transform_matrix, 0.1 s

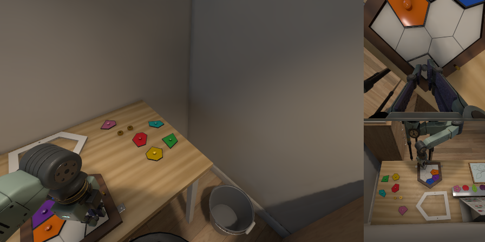R 461 150 36, -4 6 -100, 90 -44 -6, 13. Base. Camera 234 -31 531, 70 -27 -66, -36 -93 0
matrix: 0.439 0.898 -0.036 0.461 0.898 -0.436 0.061 0.150 0.039 -0.059 -0.998 0.036; gripper: 0.013
base: 0.000 0.000 0.000

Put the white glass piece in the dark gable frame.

matrix: 0.439 0.898 -0.036 0.461 0.898 -0.437 0.060 0.150 0.038 -0.059 -0.998 0.036; gripper: 0.032
